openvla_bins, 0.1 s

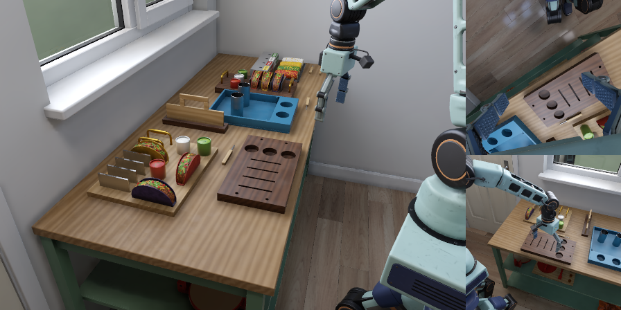R 278 -126 1065, -2 84 54, -58 43 -69, 138. Base. Camera 707, 2 -84 -54

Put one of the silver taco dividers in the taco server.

128 128 128 128 128 128 255 134 115 134
